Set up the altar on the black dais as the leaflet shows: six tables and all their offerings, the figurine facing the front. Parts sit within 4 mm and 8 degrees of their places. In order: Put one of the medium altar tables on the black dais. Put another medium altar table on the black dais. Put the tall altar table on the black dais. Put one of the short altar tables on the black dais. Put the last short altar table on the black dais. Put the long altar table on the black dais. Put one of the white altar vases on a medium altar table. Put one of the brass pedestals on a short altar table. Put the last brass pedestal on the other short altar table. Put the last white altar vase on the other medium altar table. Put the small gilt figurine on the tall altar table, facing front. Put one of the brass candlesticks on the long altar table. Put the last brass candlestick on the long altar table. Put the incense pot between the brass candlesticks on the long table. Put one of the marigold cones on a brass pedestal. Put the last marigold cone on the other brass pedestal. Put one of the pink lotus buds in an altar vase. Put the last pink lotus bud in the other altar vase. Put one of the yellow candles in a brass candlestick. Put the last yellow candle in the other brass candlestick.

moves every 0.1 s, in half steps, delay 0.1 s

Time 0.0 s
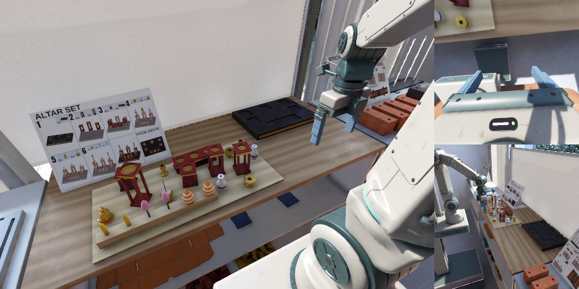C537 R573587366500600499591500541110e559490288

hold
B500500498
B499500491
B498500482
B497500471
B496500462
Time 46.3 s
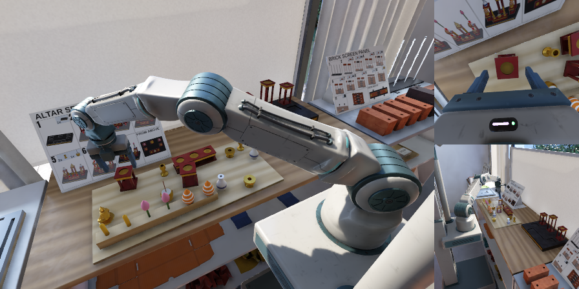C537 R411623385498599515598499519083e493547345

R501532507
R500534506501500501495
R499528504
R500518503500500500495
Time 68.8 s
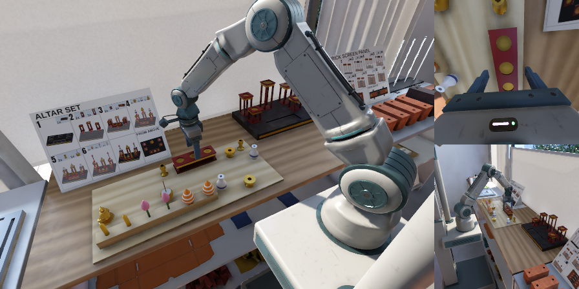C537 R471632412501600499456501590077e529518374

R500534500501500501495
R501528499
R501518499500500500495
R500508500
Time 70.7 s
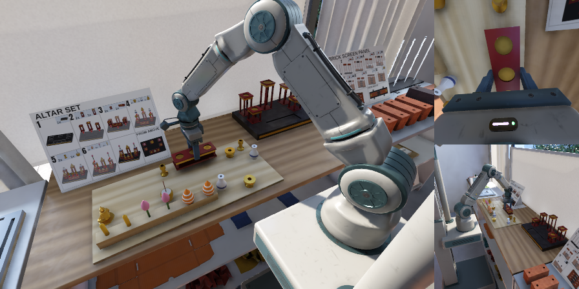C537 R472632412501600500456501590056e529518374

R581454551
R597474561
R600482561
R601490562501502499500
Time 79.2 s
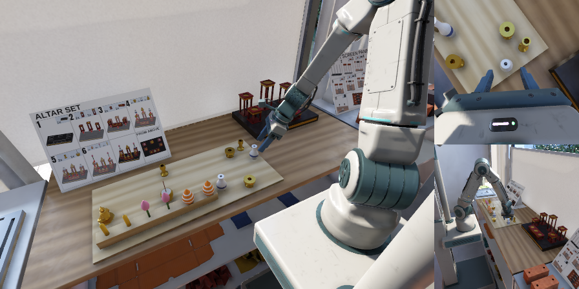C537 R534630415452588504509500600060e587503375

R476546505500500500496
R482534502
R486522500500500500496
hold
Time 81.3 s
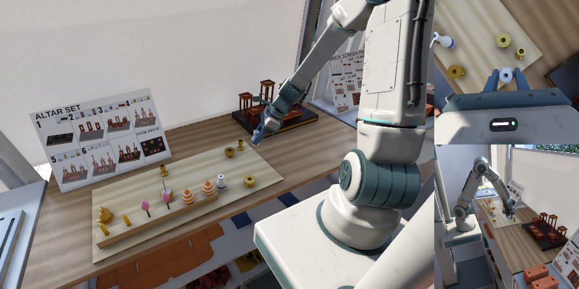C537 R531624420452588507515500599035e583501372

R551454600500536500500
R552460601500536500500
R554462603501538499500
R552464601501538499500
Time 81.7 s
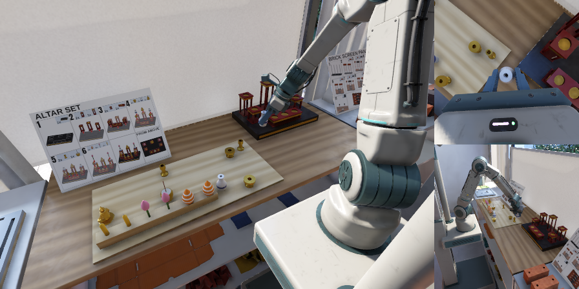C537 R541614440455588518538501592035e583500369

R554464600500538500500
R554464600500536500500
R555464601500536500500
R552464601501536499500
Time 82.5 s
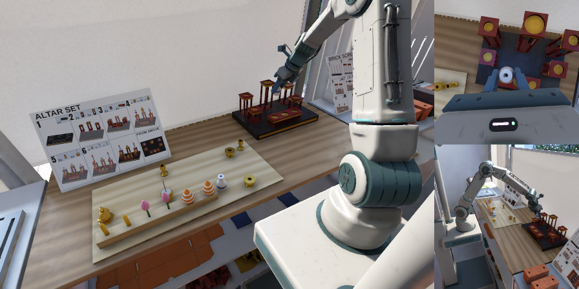C537 R563600481471588538579500561035e580506380

R555472601500538500500
R556476603501538499500
R556480603501538499500
R556488603500538500500
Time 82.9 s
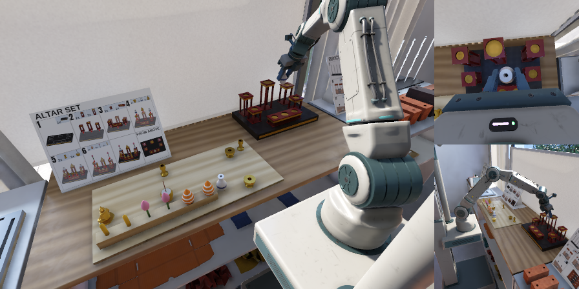C537 R575595502482588543593500538035e577514391

R555498601501536501500
R551516594503534500500
R542534577503528500500
R525546549501518499500
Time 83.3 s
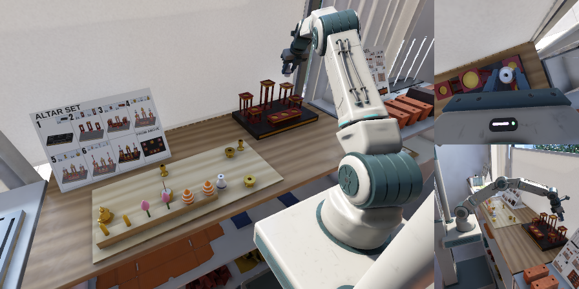C537 R585597521494588546599500514035e576531406

R513548524
R501538507
R500526500
R500514500
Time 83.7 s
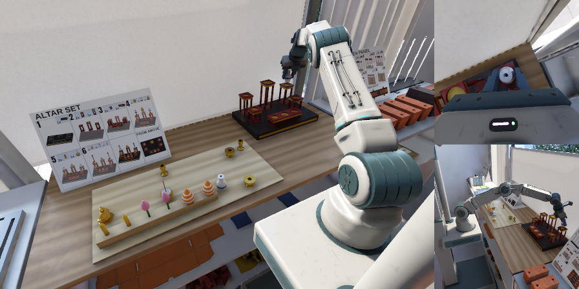C537 R588605526497588547600499509035e577541412

hold
hold
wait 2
R500508497
R500514497
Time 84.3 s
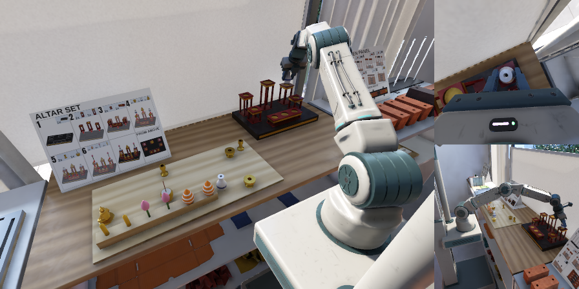C537 R588607526497588547600499509035e577541412

R499516499
R499512501
R500510500
R500508500
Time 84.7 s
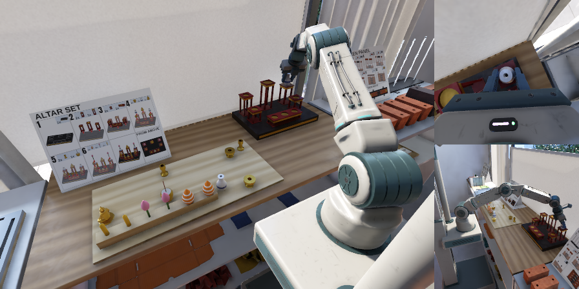C537 R588610526496588547600499509035e577542412

hold
hold
hold
R500500500500500500516
hold
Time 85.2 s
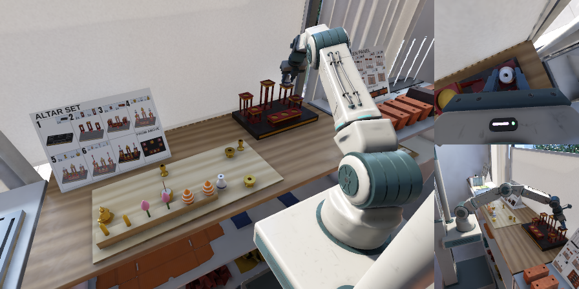C537 R588610526496588547600499509035e577542413

hold
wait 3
R501486490e493486493
R501468482e491470483
R502446472e493452473
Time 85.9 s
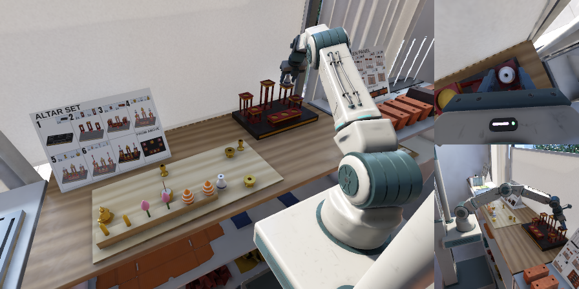C537 R588610525497588547600499509051e576541412

R502440466
R492442456499500501500
R477452447497500500503
R455478431494500500500
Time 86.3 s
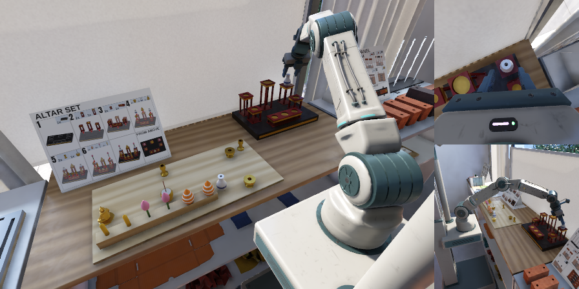C537 R588599519496588547600500509051e575530406

R438504417492500500500
R427522412490500499500
R427528412490500499500
R427532412490500499500
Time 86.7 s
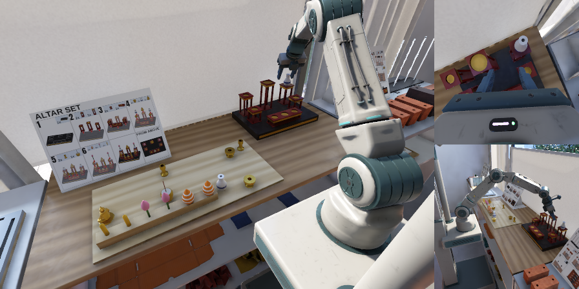C537 R577598503496590543600500509054e568518394

R427532412490500499504
R425532410490500499500
R427534412489500500504
R427534412489500500500
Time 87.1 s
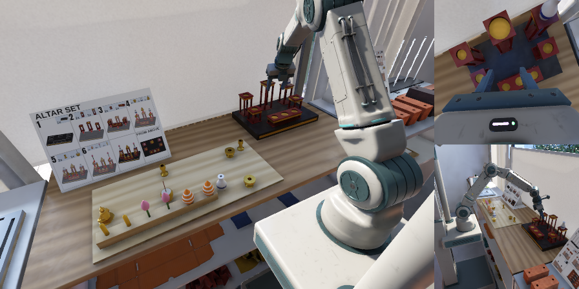C537 R562604485497593537600499509058e560510384

R427532412490500499500
R425532410490500499500
R427532412490500499503
R427532412490500499500
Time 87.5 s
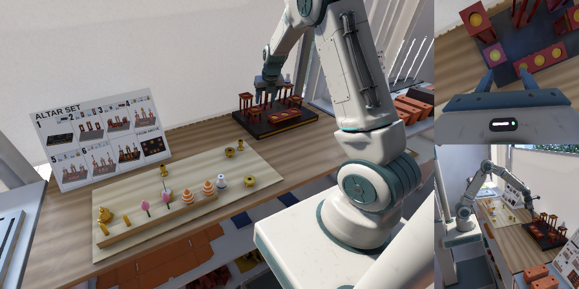C537 R547610467498595531600500509060e553506375

R425532410490500499500e461494459
R425532410490500499500e461496462
R427532412492500500503e464498465
R428532413490500502500e467498465
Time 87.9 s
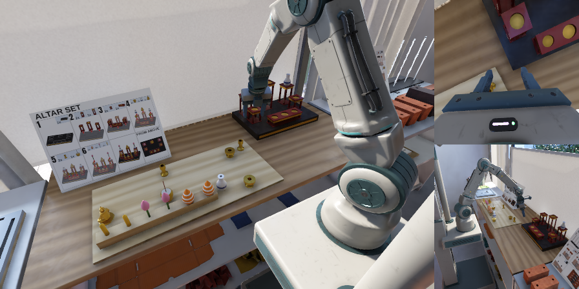C537 R532617449499597525600499509063e546505367

R428534410489500500500e467502468
R427536412490500499500e464504471
R428536416490500499500e464506474
R438536429492500500500e466510481
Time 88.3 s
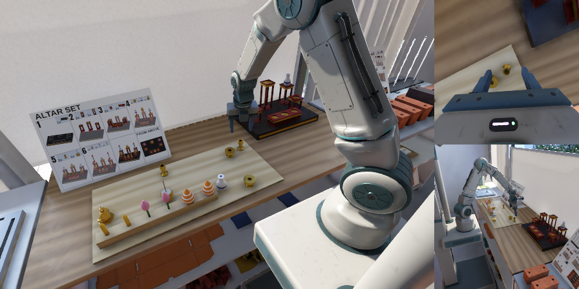C537 R517624432499598519600499508066e539505360

R451536444494500500503
R473532468497500500500
R487526487
R497516500
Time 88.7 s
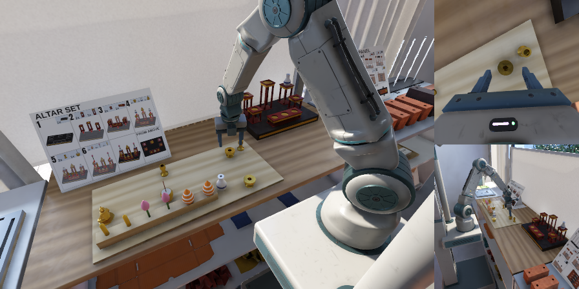C537 R507631420500599515600499508069e532507357

hold
hold
hold
hold
R500510503500500500496
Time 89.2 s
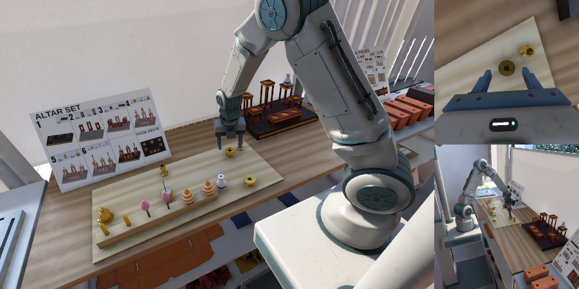C537 R507633420499599515600499508069e531508358

R501520504
R501532507497498500496
R500534506
R500528506500500500496
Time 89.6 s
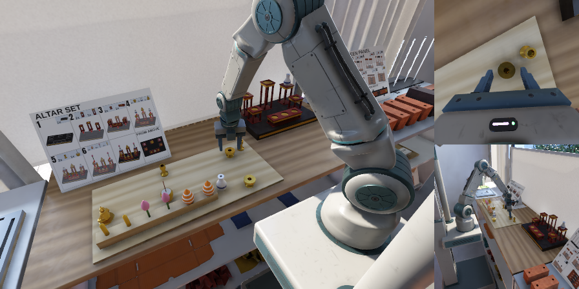C537 R507636420499599514600499509061e530510361

R500518503
R500508500500500500496
hold
R500500500500500500496
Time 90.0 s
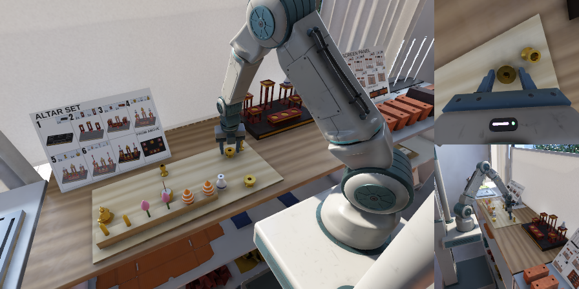C537 R507641421500599514600499509053e528512363

hold
R500498500500500500496
hold
R500500500500500500496
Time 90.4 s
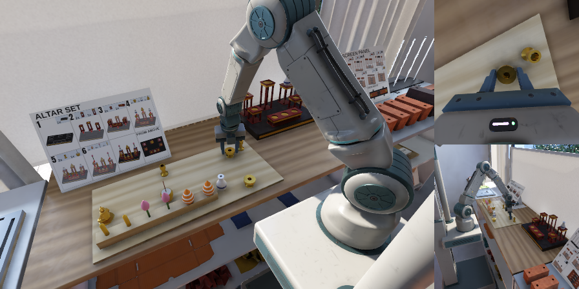C537 R507641421500599514600499509045e528512363

hold
R500500500500500500496
hold
hold
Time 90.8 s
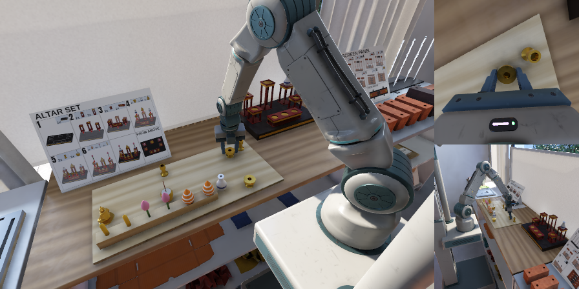C537 R507640421500599514600499509042e528512363

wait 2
R501482499
R504462501
R510436510
R523424522
R546428545
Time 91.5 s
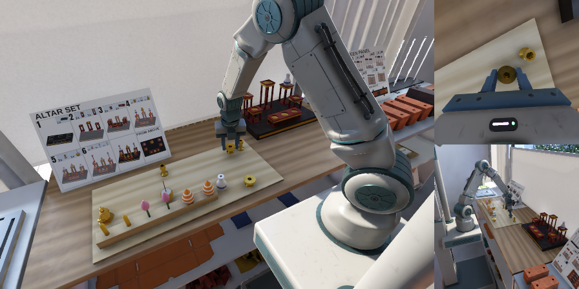C537 R508632422499599514600499509042e534507359

R569444564
R580460578
R583470581
R586476581
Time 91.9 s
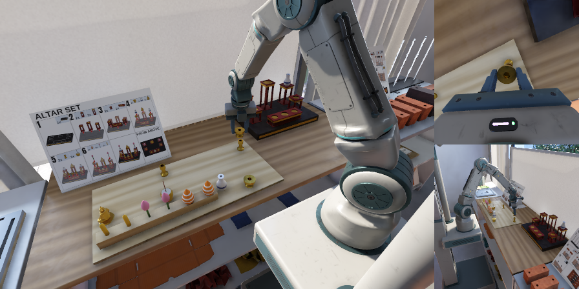C537 R519622433499599513600500509042e541505362

R587480582
R587482582
R586484581
R586484581
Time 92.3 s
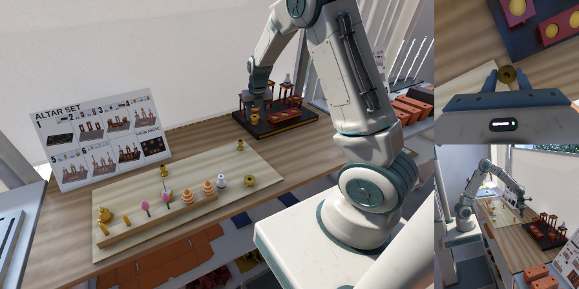C537 R537618450499599513600500509042e548506372

R586484581
R587484582
R586484581
R586482581e529534553
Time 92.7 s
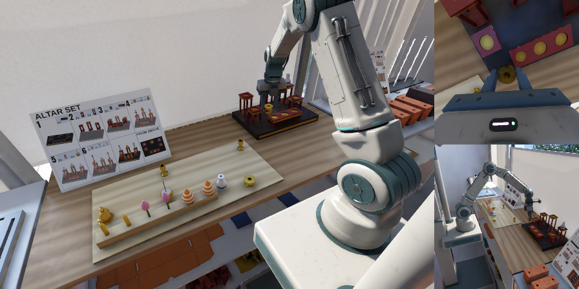C537 R554614466499599513600500509042e554511382

R586482581
R584484582
R587486582
R587486582
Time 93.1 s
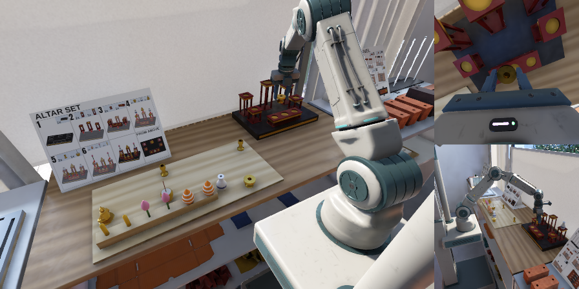C537 R573611485499599513600500509042e564521397

R586488581
R582496577
R574506570
R553520552
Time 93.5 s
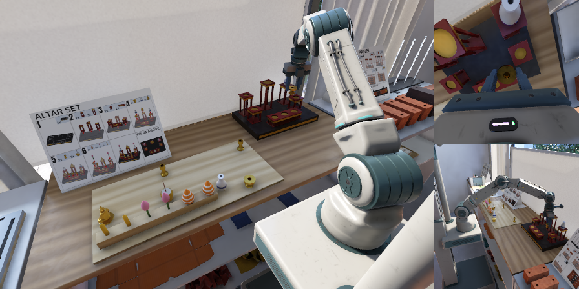C537 R589609499499599513600500509042e572532406

R531530531
R510532513503500500500
R503526503
R500514500
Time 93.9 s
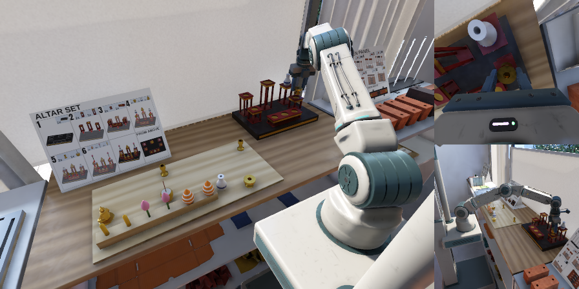C537 R596615506499599513600500509042e578543413

hold
hold
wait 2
R499506499
R499512499
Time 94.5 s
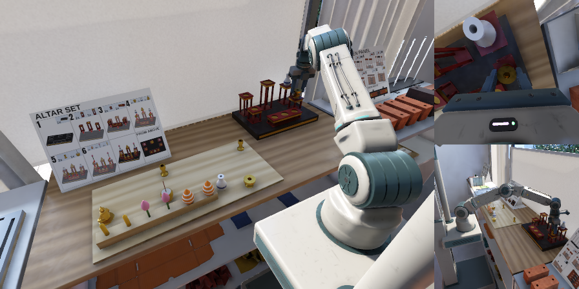C537 R596617506499599514600500509042e578543413

R497514500
R499512501
R500510500
R500508500
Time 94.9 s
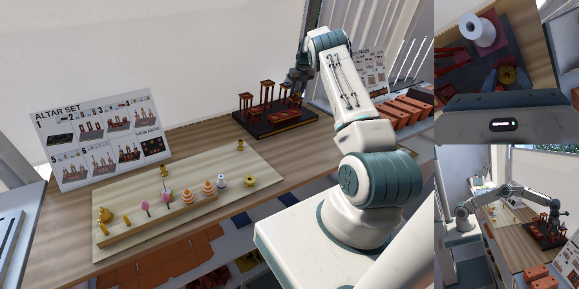C537 R596619506499599514600500509042e578543413

hold
hold
hold
R501500499500500500515
hold
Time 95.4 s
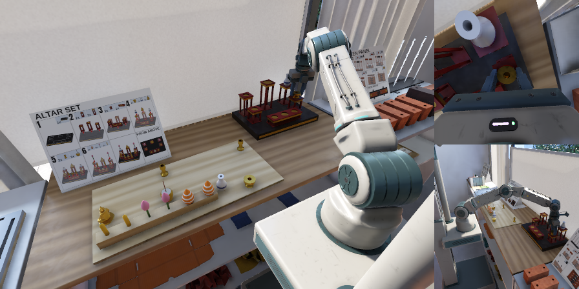C537 R596620506499599514600500509042e578544414

hold
hold
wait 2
R500482497
R499464493
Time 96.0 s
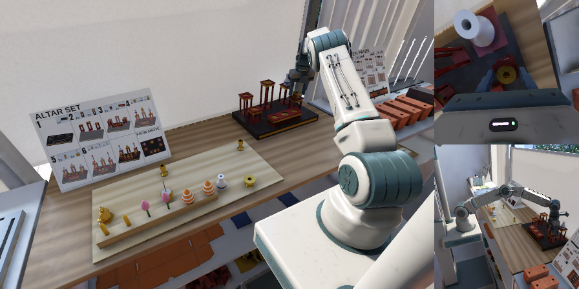C537 R596620506499599514600500509057e578544413

R491446480
R481448462497498500500
R462464435496494499500
R448488410494492500503
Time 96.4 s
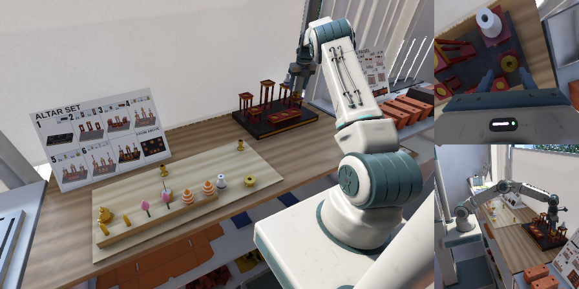C537 R594610501499599513600500510057e576536410

R438504398494492500500
R438512395493492499500e454430435
R438516398493492499500
R437518396493492499500
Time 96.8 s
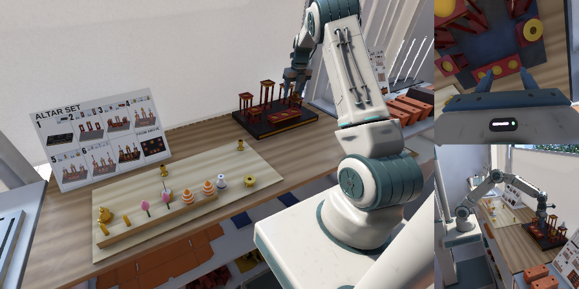C537 R582611481499600509599500515060e568520396

R439516396493492499500
R438518398493492499503
R438518398493492499500
R438518398493492499500
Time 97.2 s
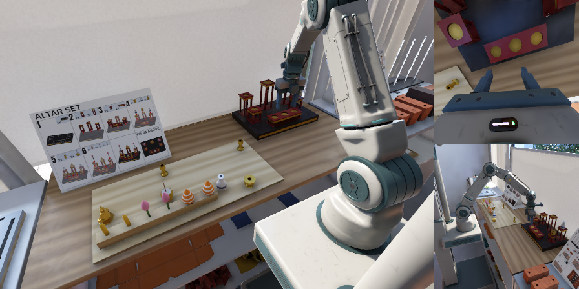C537 R569615460499600505598500521063e562510384

R439516396493492499500
R438516398493492499500
R438516398493492499500
R438516398493492499503
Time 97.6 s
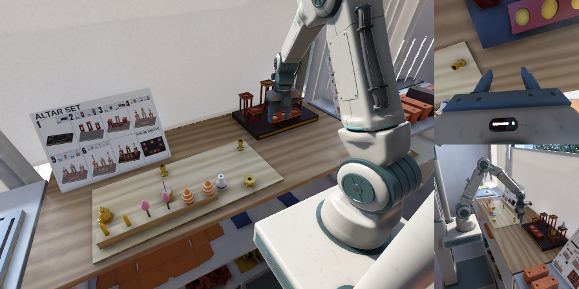C537 R557618439500600501596500527063e559503372

R437518396493492499500
R438518398493492499500
R438516398493492499500
R439516396493492499500
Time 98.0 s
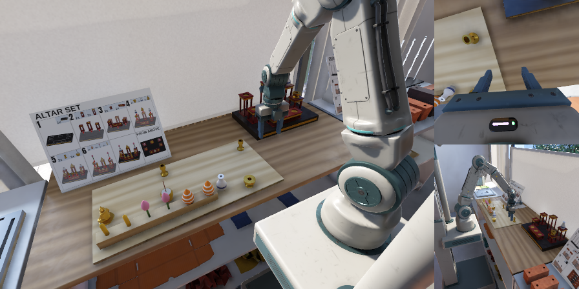C537 R544622418501600497595500532066e556499362

R439516396494492497500
R438518398494492497503
R438520398493490499500
R441522400493492499500
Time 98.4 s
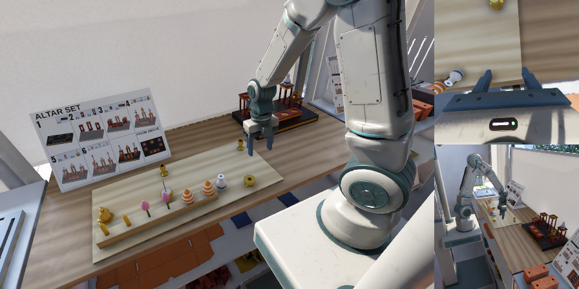C537 R532625397504600494593499537069e554497353

R451524413494494500500
R461526431496494499500
R477526458
R488524480
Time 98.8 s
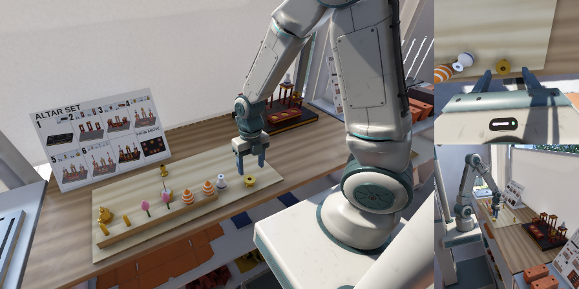C537 R522630381505599491591499542069e550497350

hold
R501506499
hold
R500500500
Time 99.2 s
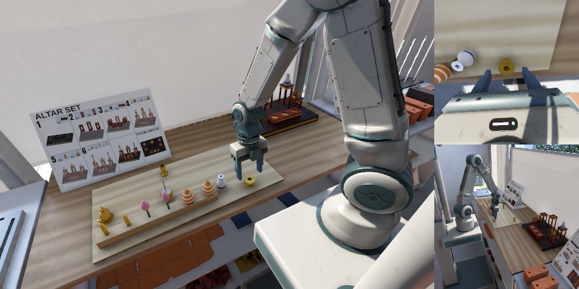C537 R522633379505599490591499542069e547498351

hold
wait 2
R500510500500500500496
R500522500501500501500e482510507
R501532499e475514514
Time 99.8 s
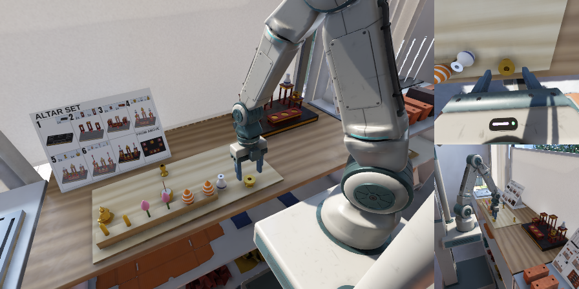C537 R522634379505599490591500542065e547498351

R501534499500500500496e475516517
R501526499e480512517
R501518499500500500496
R500508497
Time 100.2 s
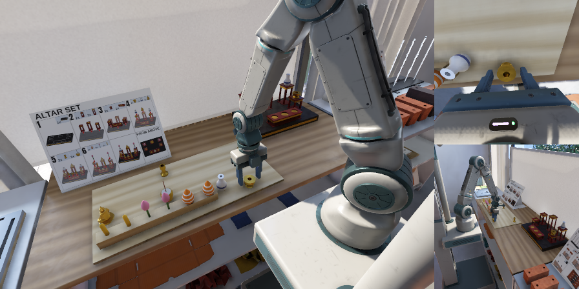C537 R522640379505599490591500542057e542501354

R501504499500500500496
R500500500
R500498500500500500496
hold
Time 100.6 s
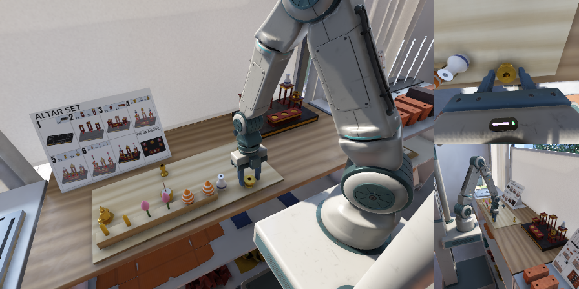C537 R522640379505599490591500542049e541502355

R500500500500500500496
hold
R500500500500500500496
hold
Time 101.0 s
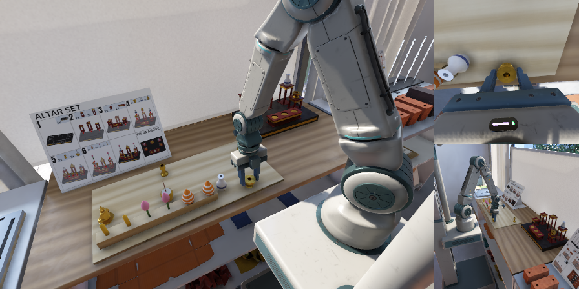C537 R522640379505599490591500542041e541502355

R500500500500500500496
hold
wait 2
R500482500500500500496
R501462504
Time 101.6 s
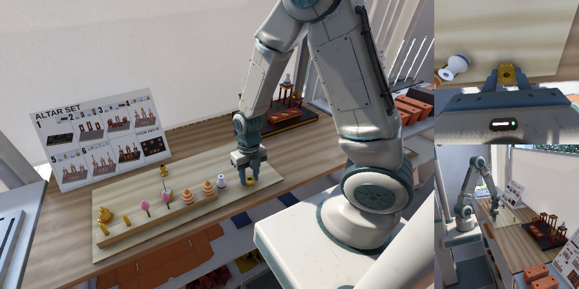C537 R522640379505599490591500542040e541502355

R504440521
R509434542
R514440575
R518454599
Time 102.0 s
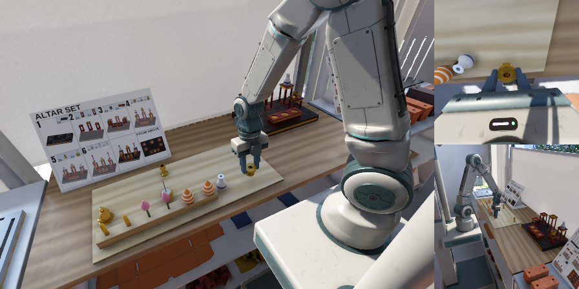C537 R523629385505599490591500542040e548498350

R520468614
R521472616
R521474616
R521474616
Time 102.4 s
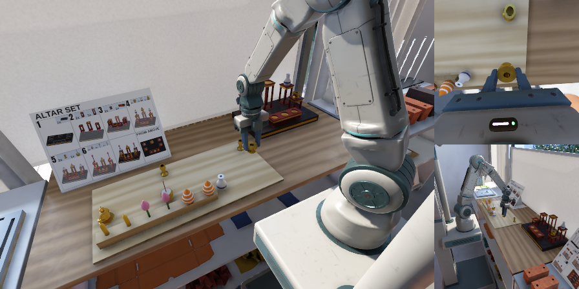C537 R527622407505599490591500542040e550499357

R520476617
R520476617
R521476616
R521474616
